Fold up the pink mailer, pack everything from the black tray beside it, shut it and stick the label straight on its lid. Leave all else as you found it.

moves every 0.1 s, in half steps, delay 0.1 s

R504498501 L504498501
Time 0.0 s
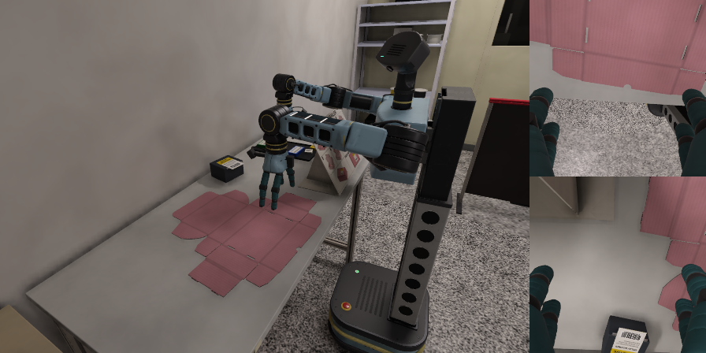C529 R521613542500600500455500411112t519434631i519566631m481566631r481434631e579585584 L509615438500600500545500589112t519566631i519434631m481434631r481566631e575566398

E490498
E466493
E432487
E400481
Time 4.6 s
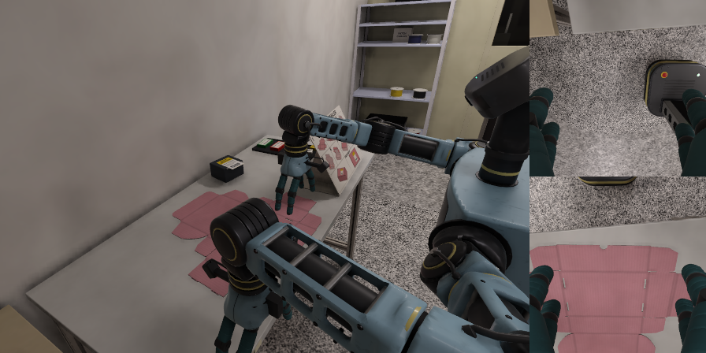C529 R522613427500600500443500418112t519434631i519566631m481566631r481434631e585585463 L497615326500600500557500582112t519566631i519434631m481434631r481566631e556566279

hold
hold
hold
hold
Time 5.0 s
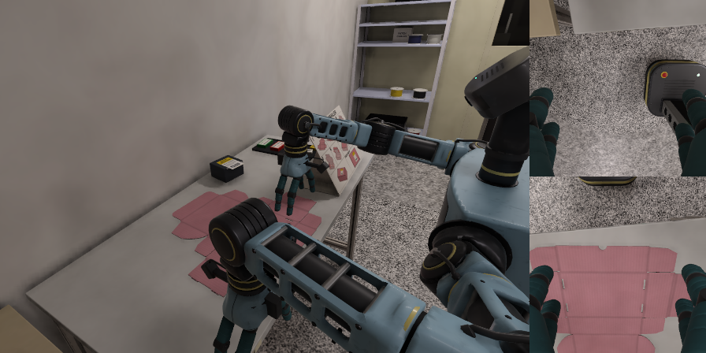C529 R522613428500600500443500418112t519434631i519566631m481566631r481434631e585585461 L496615326501600500557500582112t519566631i519434631m481434631r481566631e556566277

hold
hold
hold
hold
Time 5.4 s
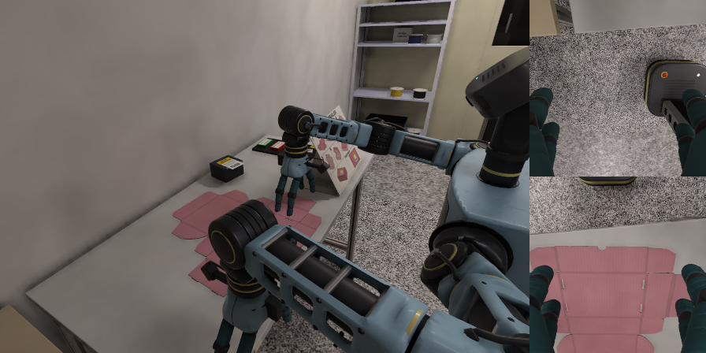C529 R522613427500600500443500418112t519434631i519566631m481566631r481434631e585585461 L496615325501600500557500582112t519566631i519434631m481434631r481566631e556566277

hold
hold
hold
L498502501503496501500
L489508505507486500500e488520496
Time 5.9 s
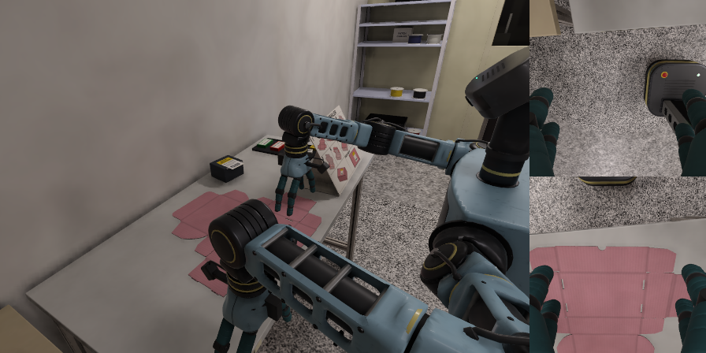C529 R522613427500600500443500418112t519434631i519566631m481566631r481434631e585585461 L496615325500600500557500582112t519566631i519434631m481434631r481566631e556566277

L476520511516474499500e476542492
L460534518524460497500e461564491
L444548531531446492500e450578496
L432562550533434489500e435596506
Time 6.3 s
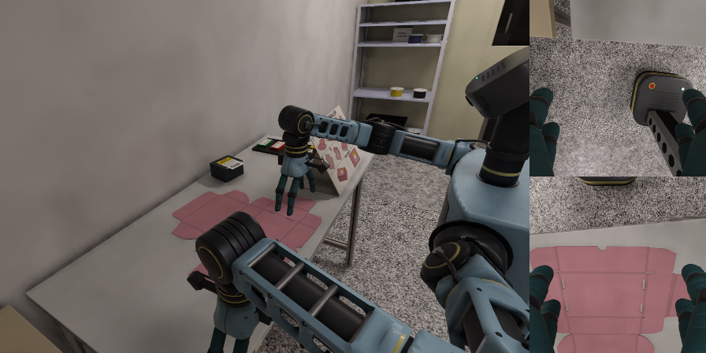C529 R522613427500600500443500418112t519434631i519566631m481566631r481434631e585585461 L493618327501600508546493588112t519566631i519434631m481434631r481566631e553572276

L422574575534426483500e420606523
L418582606533422477500e406608546
L418584640528420473500e394602572
Re501498497 L424580671520422468500e391588600
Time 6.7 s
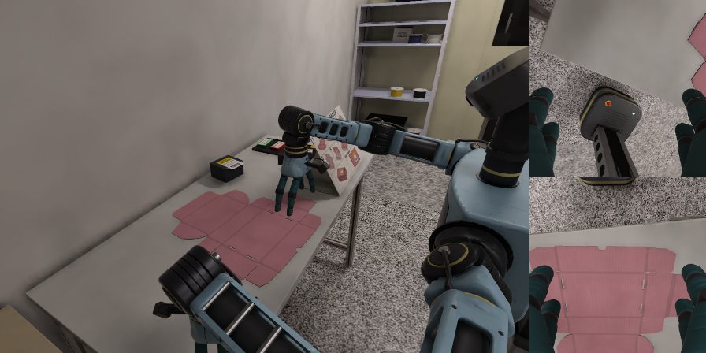C529 R522613427500600500443500418112t519434631i519566631m481566631r481434631e585585461 L480629338503596528506472596112t519566631i519434631m481434631r481566631e540588279

L432568699512424471500e391564626
L441550717501428478500e397536648
L447534723489430493500e411508663
L449524715481434512500e428490671
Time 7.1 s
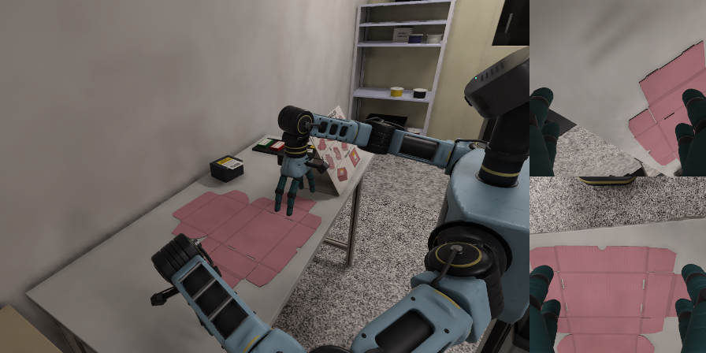C529 R522613427500600500443500418112t519434631i519566631m481566631r481434631e585584461 L466643373506593537455469584112t519566631i519434631m481434631r481566631e522601298

L444512699477438538500e447468671
L438496682479446561500e468460662
L436472664485458578500e485456649
L444452647494470584500e499460629
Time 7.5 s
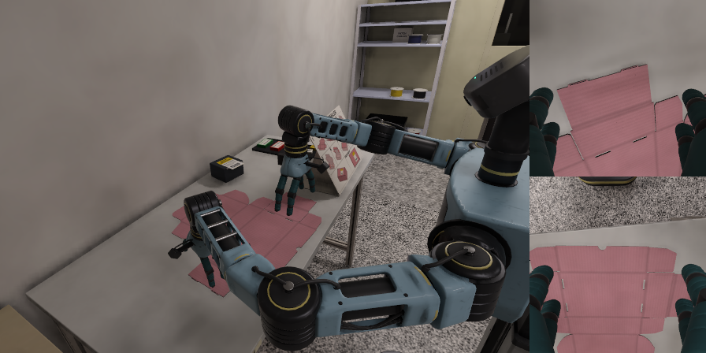C529 R522613427500600500443500418112t519434631i519566631m481566631r481434631e585584461 L457646402483595524435471570112t519566631i519434631m481434631r481566631e511598327

L455440628501484580500e507466604
L471440604505494568500e512470578
L484450576506500551500
L494466546504500533500
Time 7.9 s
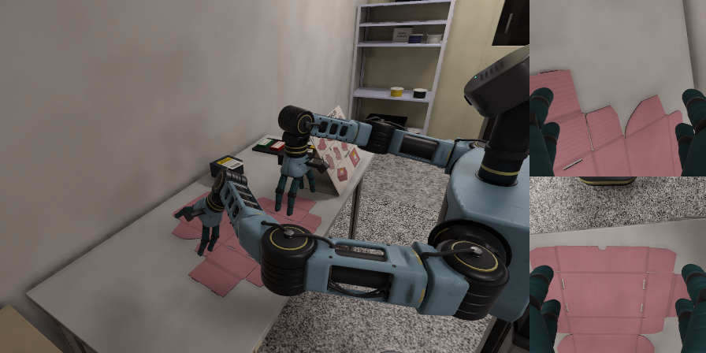C529 R522613427500600500443500418112t519434631i519566631m481566631r481434631e585584461 L446637426439577517447443563112t519566631i519434631m481434631r481566631e512591346

hold
hold
hold
hold
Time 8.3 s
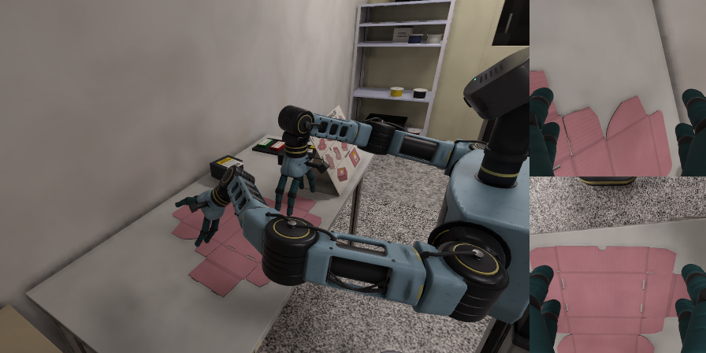C529 R522613427500600500443500418112t519434631i519566631m481566631r481434631e585585460 L445634431431570518453437562112t519566631i519434631m481434631r481566631e513590350

hold
hold
L504496500
L506496498
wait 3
R502502567512476497500t500502500i500498500m500498500r500502500e513472520 Lt500497500i500503500m500503500r500497500
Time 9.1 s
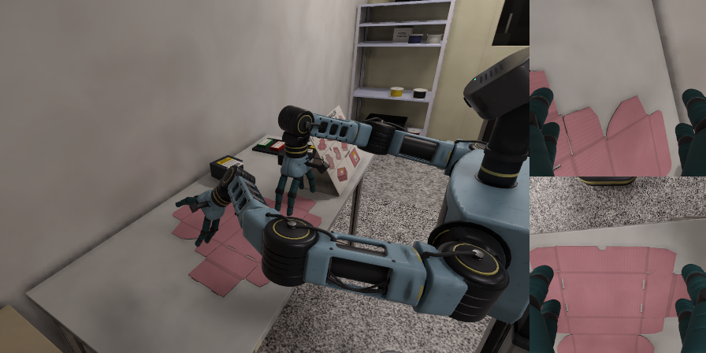C529 R522613427500600500443500418112t519434631i519566631m481566631r481434631e585585460 L446633430431570518453437562112t519566631i519434631m481434631r481566631e513590349

R499504633526452493500t500504501i500493502m500493502r500507502e532444536 Lt500495501i500507502m500507502r500493502
R498506684537434491500t500504500i500496500m500496500r500504500e539432544 Lt500496500i500504500m500504500r500496500
R496508692539430490500t500506502i500491503m500491503r500509503e539452539 Lt500498501i500504501m500504501r500496501
R495510683539428490500t500503499i500498499m500498499r500502499 Lt500490502i500515503m500515503r500485503
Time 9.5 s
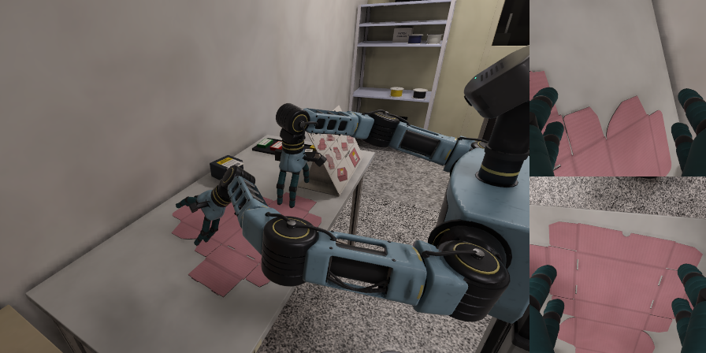C529 R521614444502599512462512408107t519438632i519561632m481561632r481439632e589578465 L446633430431570518453437562107t519562632i519439632m481439632r481561632e513589349

R492516673541428490500t500505501i500492502m500492502r500508502 L502498499500502500500t500496499i500503499m500503499r500497499
R488522661541426490500t500501499i500501498m500501498r500499498
R486526653543426489500t500501500i500499500m500499500r500501500 L503498501t500499499i500503498m500503498r500497498
R483530641543426489500t500508501i500488501m500488501r500512501 Lt500496500i500501499m500501499r500498499
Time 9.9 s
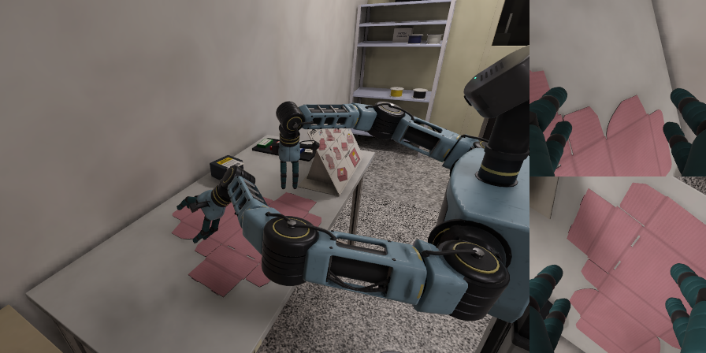C529 R519617474498594533503533406097t519443632i519556633m481556633r481444633e595575472 L445633430431570519453437562095t519556631i519445632m481445632r481555632e512589349

R479536632544426491500t500503499i500499499m500499499r500501499 Lt500495500i500503499m500503499r500497499
R473540619542426492500t500502499i500500498m500500498r500500498 Lt500496500i500503500m500503500r500497500
R471544608541426490500t500501499i500502498m500502498r500498498 Lt500496500i500504500m500504500r500496500
R467546597541426490500t500503500i500499499m500499499r500501499 Lt500496500i500505500m500505500r500495500
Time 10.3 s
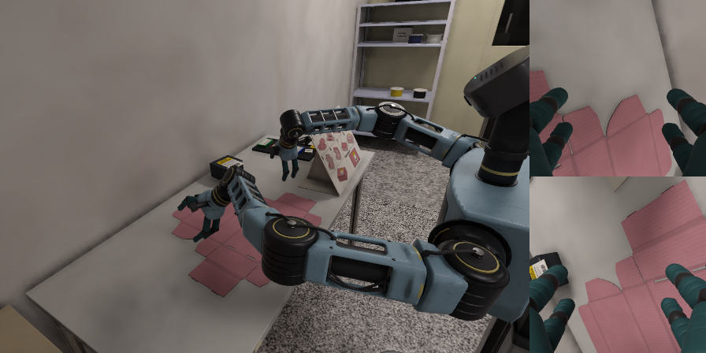C529 R515622498485585551543552426090t519447632i519553632m481553632r481447632e599578479 L446633431431570519453437562088t519552631i519448631m481448631r481552631e513589349

R462552586540428491500t500505501i500494501m500494501r500506501 L502502499t500496500i500504500m500504500
R457560574535440495500t500513501i500481501m500481501r500519501 L493520504t500496500i500504500m500504500r500496500
R454572565527454497500t500503500i500495500m500495500r500505500 L481544512t500498500i500501500m500501500r500499500
R452598554516472499500t500509500i500486500m500486500r500514500 L462580522t500493500i500512500m500512500r500488500
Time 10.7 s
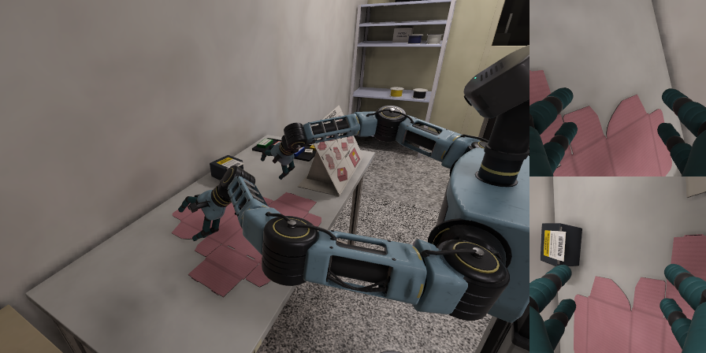C529 R508631514468574559569561462078t519453632i519547632m481547632r481453632e603583483 L445634431431570519453437562079t519547631i519452631m481452631r481548631e513590349

R451616545t500494499i500508499m500508499r500492499 L451602527t500498500i500503500m500503500r500497500
R466592529r500492499 L461584520t500492500i500512500m500512500r500488500
R483552511 L480546510t500501500i500498500m500498500r500503500
R497514499i500505499m500505499
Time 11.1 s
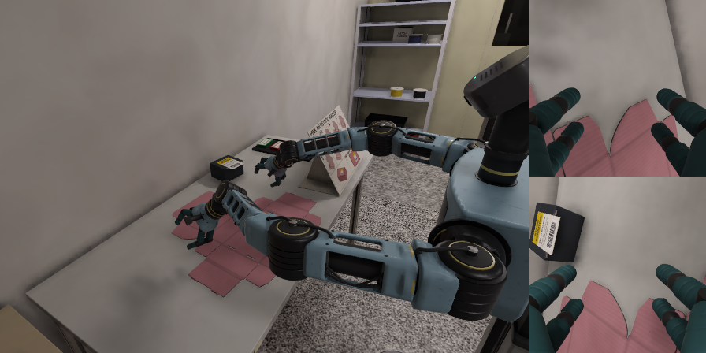C529 R500648523462571560574562474076t519453632i519545632m481545632r481455632e596594478 L438649435432571519453438563067t519542631i519459631m481459631r481541631e515598359

hold
hold
hold
hold
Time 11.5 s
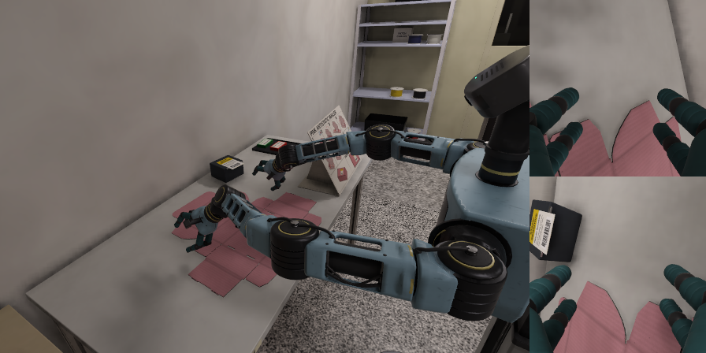C529 R499649523461570560574563475083t519450631i519550631m481550631r481451631e596596478 L438650435431570519453437562070t519543631i519457631m481457631r481543631e516599361

hold
R505496497 L502498496
R505496497
hold
